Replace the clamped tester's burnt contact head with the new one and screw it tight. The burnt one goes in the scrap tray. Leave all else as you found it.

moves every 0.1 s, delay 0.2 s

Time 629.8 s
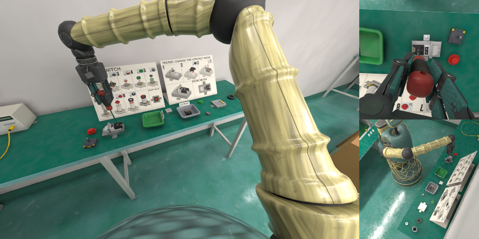C541 R419570369498600500400498508030e535496338 E494541

R501505500501559498500e483477473
R501505500500560498500e481478472
R501504500500559499500e479478470
R501504499500559499500e478480469
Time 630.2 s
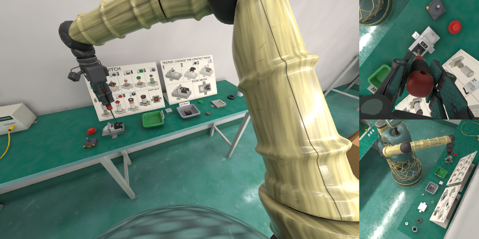C541 R419571369499600500451499587030e529486327 E494541

R500504499500559499500e477482468
R500504499501542499500e481488477
R500504500501518499500e490495489
hold
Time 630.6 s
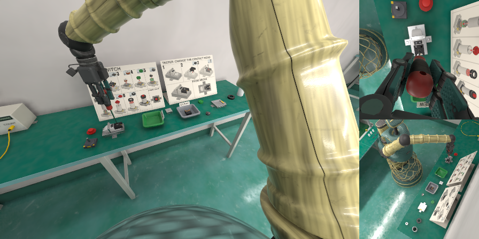C541 R419571369500600500523500597030e522478316 E494541

hold
R500498501500495499500
R500494501500487499500
R500493501500469500500e513508517
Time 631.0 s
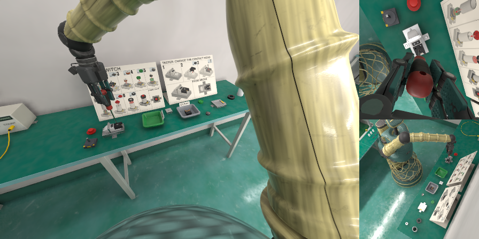C541 R419571369500600500530500595030e521478315 E494541

R500496500500451500500e519515528
R500500500499443500500e519520531
R499501500499441500500
R499500500500442500500e515523528
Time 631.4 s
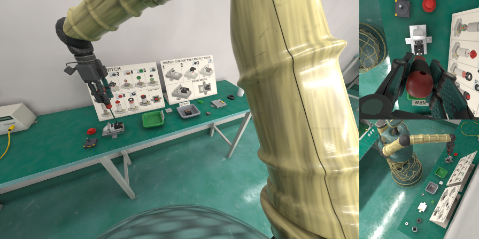C541 R419569369500600500475500597030e528484325 E494541

R500500500500444500500
R500501500499444499500e511524525
R499500499499444499500
R499501500500444500500e508524522
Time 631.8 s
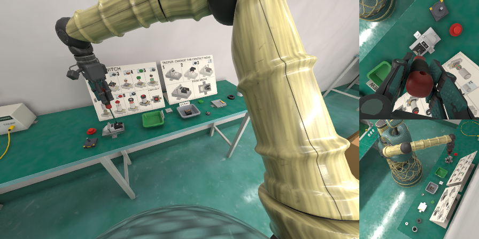C541 R419569369500600500410500543030e534494336 E494541

R500500499500444500500
R500501499500444499500e506524518
R499500499500445499500
R499501500499446500500e504523516
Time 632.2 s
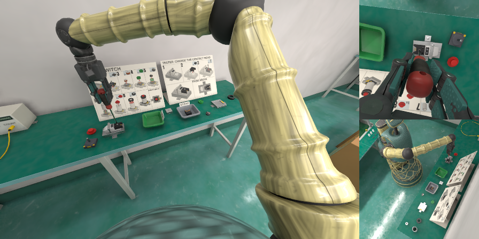C541 R419569369500600501408500460030e537504344 E494541

R500500500499447500500e504523516
R500500500500447500500e503522514
R499500499500446500500
R500500498500446499500e500520511
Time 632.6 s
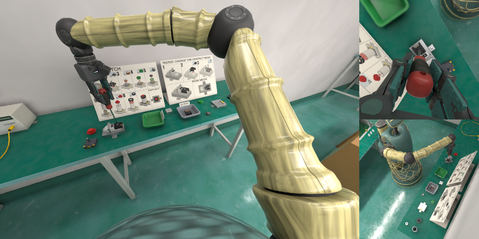C541 R419569369500600500466500406030e539513351 E494541

R500500499500446499500
R500501500500447500500e500520510
R500500499500448500500
R500500499499448500500e499518508
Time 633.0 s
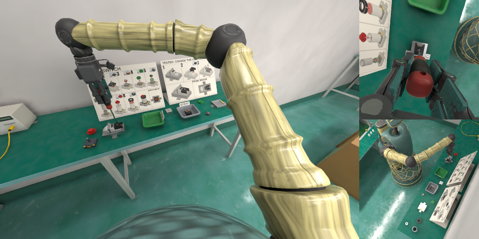C541 R419569369500600500546500411030e539522355 E494541

R500499500500448499500e498517507
R500500500500449500500e498517507
R500500500500449500500e499516506
R501500500500449499500e498514505
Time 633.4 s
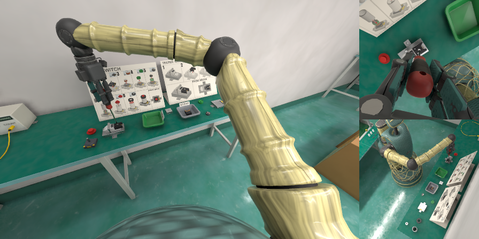C541 R420569369500600500595500470030e539529359 E494541

R500500500500449499500e497515505
R500500500499449500500
R500500500499449500500e498513504
R500499500500448500500e497513504
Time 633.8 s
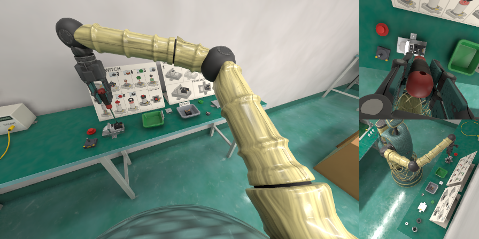C541 R420569369500600500589500545030e538535361 E494541

R500500500500448500500e497511503
R500500500500459499500e497509502
R500500500500479499500
R499500499500494500500
